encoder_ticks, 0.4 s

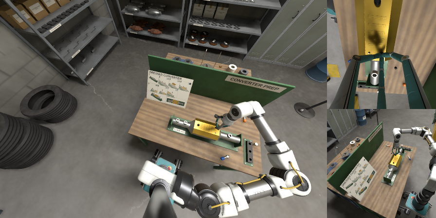R joints 103 58 -89 100 -84 97 -119, 511 -254 167, 0 0 -100, 95 -32 0, 0, tips 0 -5 200, 6 3 200, -5 4 201. Torso joints 307. Base. Camera 95 17 993, 41 19 -89, 41 -91 -1
3216,2707,1036,3184,1087,3157,693,0,0,-5,200,6,3,200,-5,4,201,307,0,0,2048

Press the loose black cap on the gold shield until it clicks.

3201,2706,1026,3182,1078,3141,690,0,0,5,196,-3,-2,196,7,-4,196,306,0,0,2048
